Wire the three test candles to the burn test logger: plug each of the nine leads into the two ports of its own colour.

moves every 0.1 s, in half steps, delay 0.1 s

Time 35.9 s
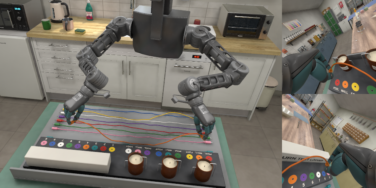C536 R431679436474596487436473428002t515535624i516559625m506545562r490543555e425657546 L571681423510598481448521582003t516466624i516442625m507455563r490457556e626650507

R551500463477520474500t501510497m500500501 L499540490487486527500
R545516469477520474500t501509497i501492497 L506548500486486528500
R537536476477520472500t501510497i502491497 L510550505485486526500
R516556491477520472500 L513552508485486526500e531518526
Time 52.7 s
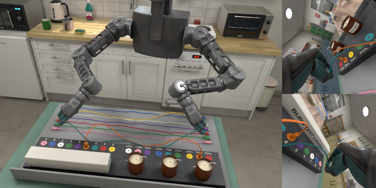C536 R415691448443582498470478407002t515536624i516560625m506545563r490543555e415662557 L573689440554584493486517597003t516465624i516441625m507455562r490457556e625658508

R561468466479520473500 L445466473488484529500
R559472469480520475500 L443472472486484529500e457498482
R559476469480520475500 L443476472486484529500
R559478467480520475500e542490468 L443480472486484529500
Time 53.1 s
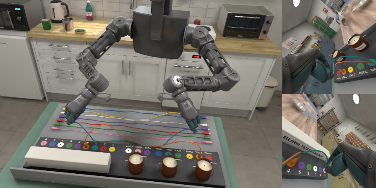C536 R428684441459591493452473417002t515536624i516560625m506545563r490543555e424662549 L561682434537593491470521593003t516465624i516441625m507455562r490457556e615659504

R559480467479520473500 L443484472486484529500t500490497i501509497
R558484469479520473500 L444488474484482530500t501488496i502512496
R558490471479518473500 L445492473486482529500t501491497i502509497
R558496471480518475500 L445500473486484529500t501488497i502512496
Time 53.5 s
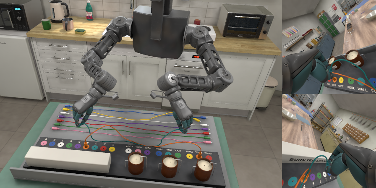C536 R440680435476596485435472429002t515536624i516560625m506545563r490543555e433661543 L549678428518597485454522586002t515465623i516441625m507455562r490457556e606659502

R557504474480520475500 L445508473486484529500t501486496i502514495
R550520478480520475500 L456528480486484529500t502484495i502516494
R539536484479520473500t502509497i502491497 L469546489486484529500t502482493i503518493
R517556495479520473500 L489562497486484529500t503480492i504520492
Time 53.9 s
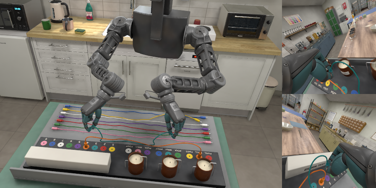C536 R452681429490596473422476443002t515536624i516560625m506545563r490543555e442662539 L537680423499597477440518578002t515465624i516442625m507455562r490457556e597662501

R500566506480520475500t501508498i501492498 L504568505486484529500t502486495i502513495e525546526
R487564512480520475500 L513564508486482529500t501493498i500508498e534544529
R488554514477520474500 L512556513486482529500t502493498i497508497e532540530
R486542515479520473500 L512544511486484529500t503492498
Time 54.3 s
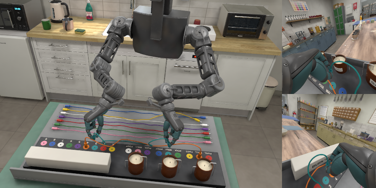C536 R455693429503592460411485457002t515535624i516560625m506545563r490543555e443671543 L536693423483593467428511569002t514465624i517442625m507455562r490457556e600671506

R488534516482520474500t501510497i501491497 L512536511486484528500
R492524513486516481500e488524523 L509524510490488522500
R494518508490510487500 L504516507492492515500t501490497i502509497
R495508504494506494500 L501508504496496508500
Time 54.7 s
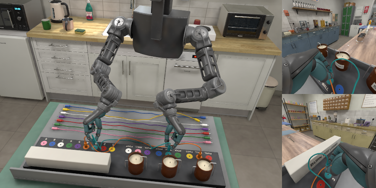C536 R453700431512584447404496471002t515535624i516559625m506545563r490543555e441678549 L538700425470585457420502560003t515466624i516442625m507455562r490457556e606678512

L501504502499498503500
R498502501 L500502500
hold
hold
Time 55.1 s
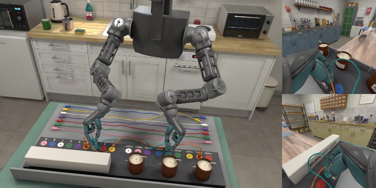C536 R452701431513582445403498474002t515535624i516559625m506545563r490543555e441679550 L538701425468583455419500558003t515466624i517442625m507455562r490457556e606680513

R500500500
hold
R503508501495500506500 L494502495495500497500
R505518503492498509500 L489504491488500495500
R506524505t501511497i501490497 L489508493490500495500
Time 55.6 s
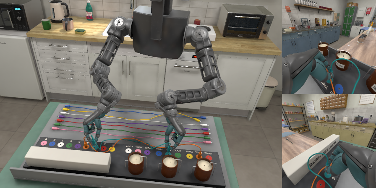C536 R452701431512582444403497474002t515535624i516559625m506545563r490543555e441680551 L538701425468583454419501558002t515466624i517442625m507455562r490457556e606680513

R501520502497500503500t501510497i501492497 L495508497
R500514500 L502510499
R499512498500500500500i501491497 L503514503
R500508500t502512496i502489496 L507512508
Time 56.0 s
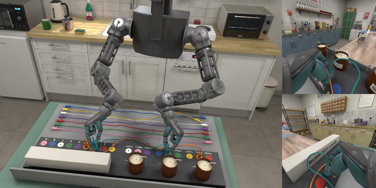C536 R453705432509581442404492474001t515536624i516559625m506545563r490543555e441682552 L537703423470581450419506558002t515466624i517442625m507455562r490457556e605680513

Rt502514495i502487495 L508504512
Rt502517494i503485494 L507500510
Rt502519493i503483493 L504502507
Rt502521492i503481492
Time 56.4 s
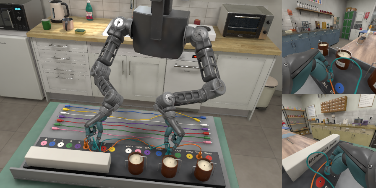C536 R453706432510581442404492474001t515536624i516559625m506545563r490543555e441682552 L538704425470581450419506558003t515466624i517442625m507455562r490457556e607681515

Rt502522492i503480492 L500504500
L500506500
L500510500
hold
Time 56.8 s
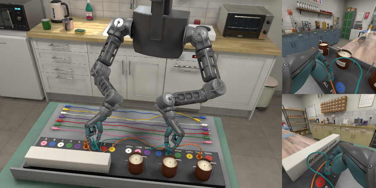C536 R453706432510581442404492474000t515537624i516559625m506545563r490543555e441682552 L538705426470581450419506558002t515466624i517442625m507455562r490457556e607682515

hold
Lt501488496i501512496
Lt501486495i502514495
R498504501t502523490i504477490 Lt502481494i503518493
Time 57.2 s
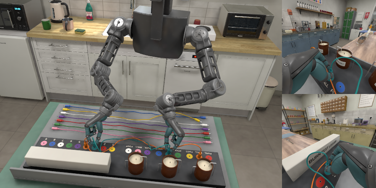C536 R453706432510581442404493474000t515537624i516559625m506545563r490543555e441682552 L538705426470581450419506558002t515465624i516442625m507455562r490457556e607682515

R499508503499500498500t503525489i505476489 L501508502496500501500t502477491i504522490
R497512505497500497500i504475489 L501512504494500502500t502479492i503520491
R497516505 L502516506494500502500t502477491i503523490
R499520504 L501518504t502475489i502525488
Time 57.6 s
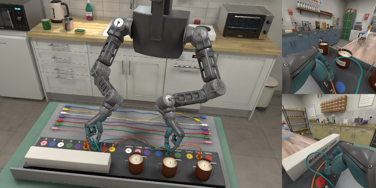C536 R453706432510580441404493474000t515537624i516559625m506545563r490543555e441682553 L538706426469580448419506558001t516464624i518442625m507455562r490457556e608683516

R501520504498500501500 L505518503496500501500i498524488
R500520506496500501500 L504518505496500501500i502525488e508502504
R499524511496500501500 L505522509
R501528510497500499500 L502524508497500499500
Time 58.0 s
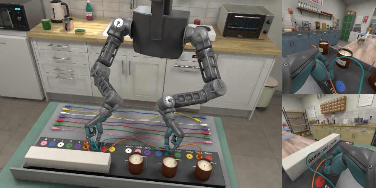C536 R453708432510578438404492474000t516537624i516559625m506545563r490543555e440684554 L538707426468578446419507558000t515464623i516442625m507455562r490457556e609683517

R500526508
L500520506502500499500
hold
hold
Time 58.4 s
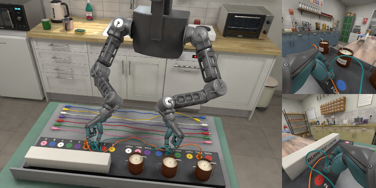C536 R453709433510577436404492474000t518538624i517559625m506545563r490543555e440685556 L539709426468577444419508558000t517464623i516442625m507455562r490457556e609684517

hold
R500520506
R500524508
R500524508 L502514506
L502512506
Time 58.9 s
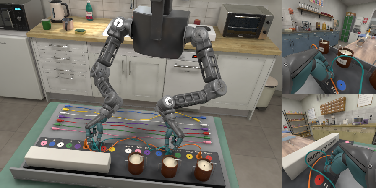C536 R453709433510576436404491474000t518538624i517559625m506545563r490543555e440685556 L539709426468577444419508558000t517464623i516442625m507455562r490457556e609684517

R501510504 L501506504
R500500500502500499500 L501500502500500500500
R501496497 L501498502
R501494497 L500498500t501476490
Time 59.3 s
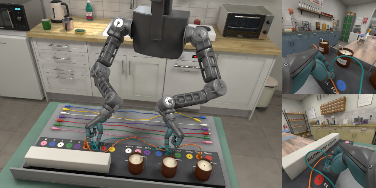C536 R453709433510577437404492474000t518538624i516559625m506545563r490543555e440685556 L539709426468577444419508558000t517464624i516442625m507455562r490457556e609684517

Rt500517493i503481492m500500502r500499502 L498498501t500482493i503518492m500500502r500501502
Rt499503498i501494497m500499507r500499505 Lt499495498i501505498m499502507r500501505
R502498499t498494501i499502500m500500507r500498509 Lt499505500i500496500m499501507r500502509
Rt498493501i499504501m500499509r500498508 Lt499506501i500495501m499501509r500502508
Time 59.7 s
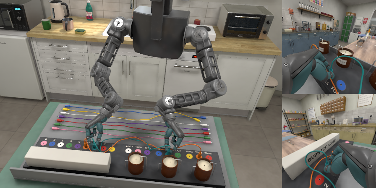C536 R453709432510577437404492474000t517537624i516560625m506544565r490542557e441685555 L538708426468577444419508558001t516464624i516441625m507456564r490458558e609684517

Rt498493501i499504501r500499505 Lt499506501i499496500m500500507r500501505
Rt499496500r500499502 Li499497500m500500507r500500502
Rt500499500r500500501 Lt500501500m500499505r500500501
R501498502t500501500 L500498500t500499500
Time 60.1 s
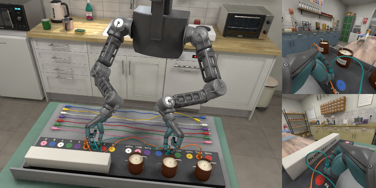C536 R453708432510577437404492474009t515529625i515563626m506543574r490540565e441685555 L538708426468577444419508558009t515470624i515436625m506457574r490460565e609684517

R500478506 L502478506t500495499i500503499m500500499
R498452513501498502500t500499500i500502500e480490502 L506452513t501493499i501506499r500500499
R496422520505494509500t500499500e470480497 L510422518504504492500t500496499i500504499
R495404525513490515500i500501500e468470491 L512404519509508482500t500502500i500500501m500500499r499500500
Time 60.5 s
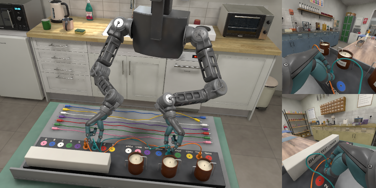C536 R453704434511577437404492474009t515530625i515564626m506543574r490540566e439684555 L539704428468577444419508558005t515467624i515438625m506457575r490460566e610683517

R497400524519486519500e474462483 L510402520515512474500t499506501i499496501r500500501
R498410520522486523500i500499500e479458479 L510412518516512472500
R498438515519488519500 L506438513514510477500
R499462509512492513500 L503462510508508485500
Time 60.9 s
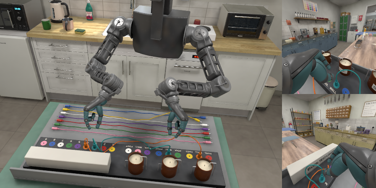C536 R452685439505584446408483464010t515529625i515565626m506543574r490540566e433677553 L541685432477585453425515564008t515470624i515436625m506457575r490460566e611675511

R499484504 L502484506504504492500
hold
hold
hold
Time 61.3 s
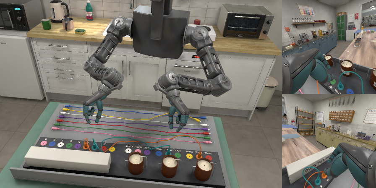C536 R452680440502587451411480460010t515529625i515564626m506543574r490540566e432674551 L542680434482588457428518567009t515471624i515436625m506457575r490460566e611672509

hold
R491502505 L508502504
R479502513501498502500 L518502509501500497500
R463504522506496506500 L533504519504504492500
R450506528512492511500 L543504524508508485500e545486509
R444506530518488517500 L550504526512510477500
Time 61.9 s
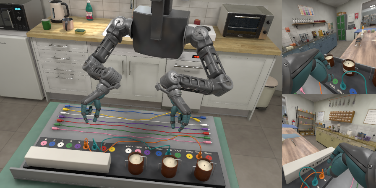C536 R448681442501588452412478459010t515529625i515564626m506543574r490540566e429675553 L545681436483589458429519568009t515471624i515436625m506457575r490460566e614672511

R442504531520484523500 L550504524514512472500
R442504531523482526500e453478525 L548506525516514472500
R442506531523482526500 L548506527516514470500
R444506530523482526500 L548506527516514470500
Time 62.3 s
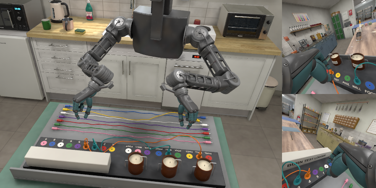C536 R436682449492593464420472447010t515529625i515564626m506543574r490540566e421672559 L556682441496594467439524576009t515471624i515436625m506457575r490460566e623668512

R444506530523482526500 L548506527516514470500
R444508530525482526500 L548510525518514469500
R444512528525484526500 L548514525518514469500
R446514527523484526500 L545520524516514470500
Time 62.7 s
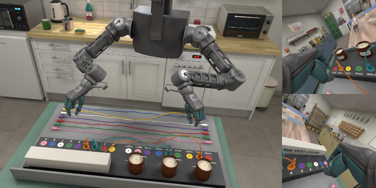C536 R424684456478595478434468432010t515529625i515564626m506543574r490540566e413669565 L567684447514596477453527584009t515471624i515436625m506457575r490460566e630664515

R448520527523482526500 L544524522516514470500
R448528527523482526500e470482530 L542532520516514470500
R446532523523484526500 L539536517516514470500
R452538519522484524500 L535544512516514470500
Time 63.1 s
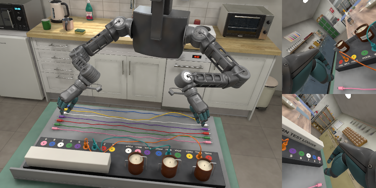C536 R412688462462592489449469420010t515529625i515564626m506543574r490540566e407666570 L577689452533593485468526591009t515471624i515436625m506457575r490460566e636662518

R459548517524482524500 L530548509516514470500
R464556513525482526500 L525554505516512470500
R469560508523482526500 L517558501516514470500
R473562502523482526500 L512558498516514472500e490506495
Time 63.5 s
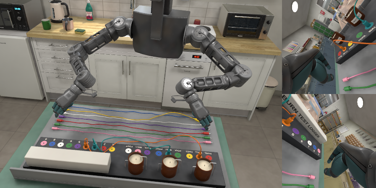C536 R403696465447585498464476410010t515529625i515564626m506543574r490540566e404665574 L584698454551586491482521596009t515471624i515436625m506457575r490460566e638662520

R477560501523482526500 L512556498516514470500e489506493
R484556501522482524500 L512550498516514470500
R487548500522484524500 L508544500516514470500
R490538501522484524500 L506534498516514472500
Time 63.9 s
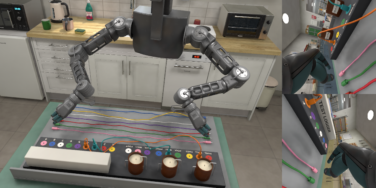C536 R397708466432573503480486403010t515529625i515564626m506543574r490540566e404666575 L587709454567574494495512599009t515471624i515436625m506457575r490460566e636664518

R494528500520484525500 L504526499516514472500
R494520500517486520500 L504518499512510477500
R496514499512490513500 L500514500508508485500
R498508501506494506500 L502508499504504492500
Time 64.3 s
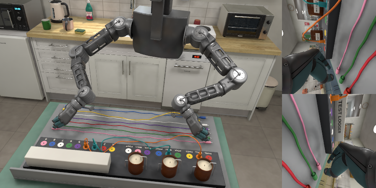C536 R395714466420560505492497400010t515529625i515564626m506543574r490540566e406667573 L588714454580560494506502600009t515471624i515436625m506457575r490460566e633665517

hold
hold
hold
R501512502500502500500e501498496 L501512496
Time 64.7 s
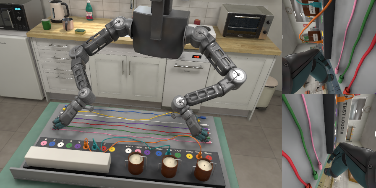C536 R395715466418557504495500400010t515529625i515564626m506543574r490540566e406667573 L589715454582558494507500600009t515471624i515436625m506457575r490460566e632665517

R502526506 L502522493
R501534504500502500500 L502530493
R501534502t500501500i500498500 L499530498t500498500i500501500
R500526500t501506498i501493498r500500499 L500528500t501493499i501506499m500500499r500500499
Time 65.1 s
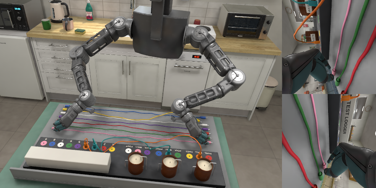C536 R395720467418557505494500400010t515529625i515564626m506543574r490540566e406668573 L589720452582558494507500600009t515471624i515436625m506457575r490460566e631667517

R500516500t500501500i500498500r500500501 L500518500t500499500i500501500r500501500
R498508501t500501500r500500501 L500508500t501494498i501506498m500500499r500500499
Ri500501500 Lt501501500i500499500m500500501r500500501
Rt501506499i501496499m500500499r500500498 L501504502500500500500i500498501m500500501
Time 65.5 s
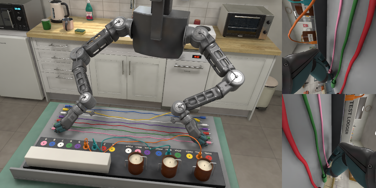C536 R395722467418557505494499400005t515531624i516560625m506543574r490540567e407669572 L589722452582557494507500600004t515467624i516440625m506457574r490460566e631668517

Rt501511497i501490497m500500497r500500497 Lt501500500i500499500
Rt502516495i503485495 Lt501493498i501505498m500500498r500500498
Rm500500497r500500497 Lt502487496i502512496m500500497r500500497
Ri503484494m500500497r500500497 L499504503t502485495i502514495
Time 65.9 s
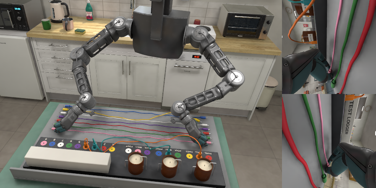C536 R395722466418557505494499400001t515535623i516559625m506543571r490540564e407669572 L589722452582557494507501600002t515466623i516440624m506456574r490460565e630668517

Rm500500497 Lm500500497r500500497
Rm500500497r500500497 Li502514495m500500497r500500497
Rt501514495m500500497 Lm500500497
Lm500500497r500500497
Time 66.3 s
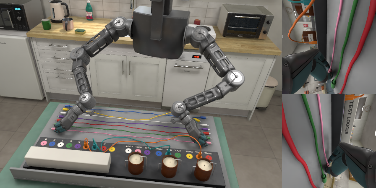C536 R395722466418557505494499400001t515535623i516558625m507544568r490540560e407669572 L589722452582557494507501600001t515464623i516441624m507456570r490460562e630668517

Rm500500497r500501497
R502506506t502516495i503482493m500500497 L497502505t502485495i503517494m500500497r500499497
R502496506t502518493i503480491 L491488505t502483494i503519493m500500497r500499497
R502484506t503519493i504479491m500501498r500501499 L480470504t502482494i504520492m500500497
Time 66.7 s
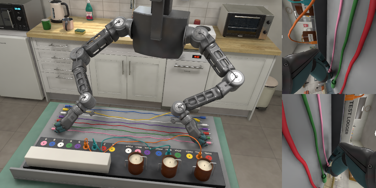C536 R395722466418557505494499400001t515535623i516558625m507544564r490541557e407669572 L589722452582557494507501600000t515464623i516441624m507456567r490459558e630668517

R500458500496506493500t502516494i503482493 L468438499496496508500t502484495i503516494m500500497r500499498e488482483
R500438492490510487500t501510497i502489496r500501499 L457414497492492515500t501491497i501509497m500499498
R501424489483516480500t501507498i501491497r500501499 L450400495489486524500t501493498i499507497m500499498r500499499
R500424492480518475500 L446402494488484529500r500499499
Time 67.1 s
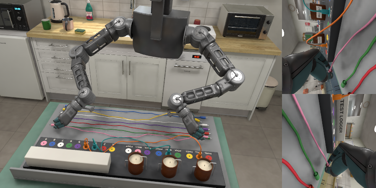C536 R395714466422563506489496401002t515535624i516558625m507545563r490542556e406667573 L582709452578563494504504600001t515465624i516441625m507456563r490458556e629666514

R497424490477520474500t501508498 L438410488484484530500e464486473
R498428486477520474500 L429424482484484530500e458458459
R499430475478520476500 L423436476484484530500e451438450
R498432467477520474500 L420442473484482530500e446440454
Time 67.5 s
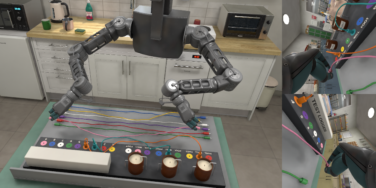C536 R396699464436577505473484405003t515534624i516558625m507545563r490543556e404664573 L568693450563578495490514599002t515465624i516441624m507455562r490457555e622661509

R498438459477520474500 L415452470485482532500e438458463
R496446455477520474500 L413460469485484532500t502490497i502510497e435478472
R498456448477520474500 L414468466485484532500t502491497i502509497e431494480
R497460444475520474500 L413474469485484532500t502489497i502511497e428502485
